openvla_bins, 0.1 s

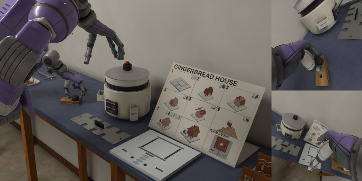R -111 -109 1089, -1 93 37, 81 -21 55, 96, tips 15 -12 123, 21 106 124, 4 106 125, -13 107 122. L -305 28 1639, -1 93 37, -99 3 -10, 44, tips 15 -17 124, 23 -77 125, 6 -77 125, -10 -40 66. Base. Camera 678, 1 -93 -37

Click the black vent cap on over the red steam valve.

128 128 128 128 128 128 255 128 128 128 128 128 128 128 128 128 128 128 128 128 128 128 128 128 128 98 128 127 128 128 130 128 128 130 128 128 128 128 128 128 128
